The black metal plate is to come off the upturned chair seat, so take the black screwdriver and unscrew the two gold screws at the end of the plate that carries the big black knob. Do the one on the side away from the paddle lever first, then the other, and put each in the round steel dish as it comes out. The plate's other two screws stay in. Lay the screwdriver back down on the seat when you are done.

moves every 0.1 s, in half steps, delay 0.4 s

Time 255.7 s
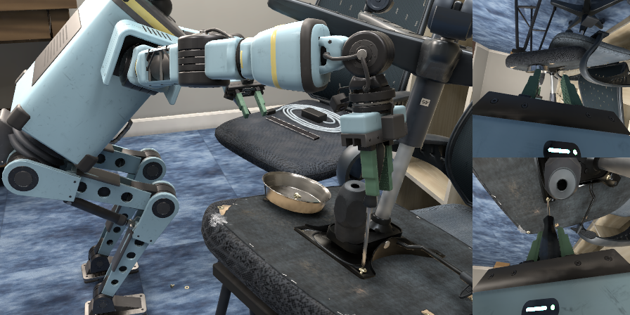C526 R559607434510595469584508554025e488569489 L516634581529551419594500534040e487618702

R506508511500400514500
R504508513498398516500
R503508514497398517500
R501510516496398518500
R501510518494400520500
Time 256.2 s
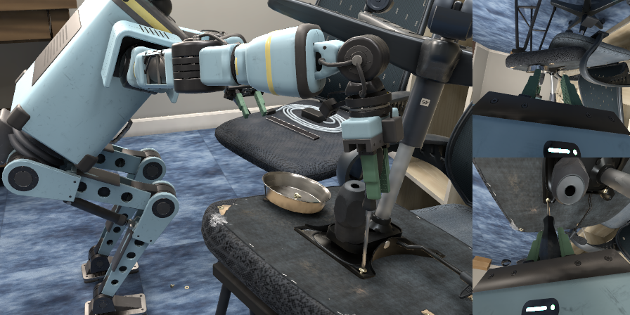C526 R560608435519595477546512588025e485572486 L516634581529551419594500534040e487618702

R501508518494410520500
R503500511496450513500
R501492501499498501500
R502486490504548490500
R499490482506584483500
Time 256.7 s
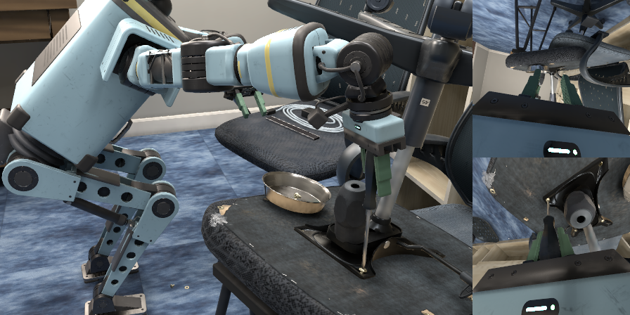C526 R561609440518598491458516589025e491572490 L516634581529551419594500534040e487618702

R497494480504598482500
R497496483504602482500
R496496484504602484500
R494498486502600487500
R492498489500600489500
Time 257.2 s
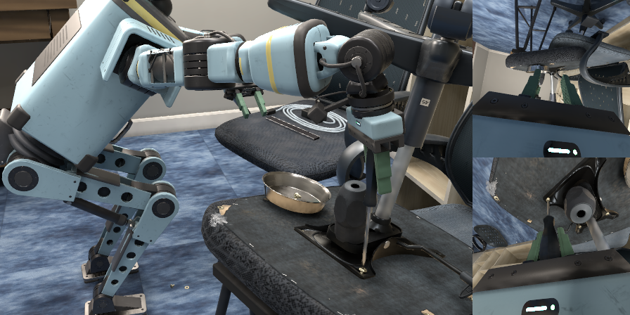C526 R561607437521597484504515599025e487571488 L516634581529551419594500534040e487618702

R493500493500588489500
R493508496500554494500
R496516499500510500500
R501512504501456504500
R503508509500416511500e482508484
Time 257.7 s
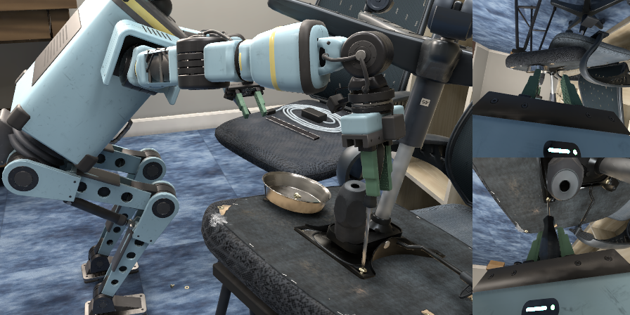C526 R559606434512595470582508557025e488570489 L516634581529551419594500534040e487618702

R504508510500400514500
R504508513501396516500
R503508514500396517500
R503510517496396518500
R501510518494398520500
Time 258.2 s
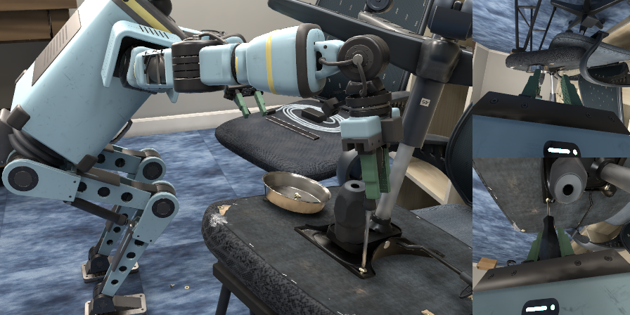C526 R560608435519595476551512585025e484572486 L516634581529550419594500534040e487618702

R501510518494404520500
R501510513496438516500
R501508504499476507500
hold
R499506499500498500500
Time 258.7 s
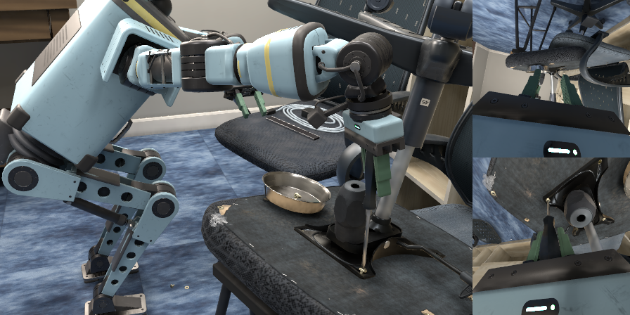C526 R561609440518598491459516590025e491572490 L516634581529551419594500534040e487618702

hold
R500506497
hold
hold
R501498499501504499500
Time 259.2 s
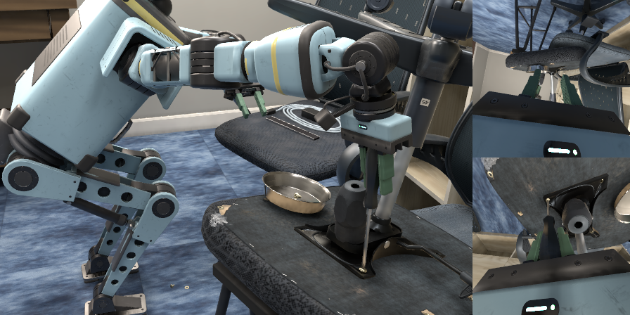C526 R561609441516598492450515585025e492571491 L516634581529551419594500534040e487618702

R501490496501516496500
R502486490503548489500
R499490484506582483500
R497494480506598483500
R499496482504600484500
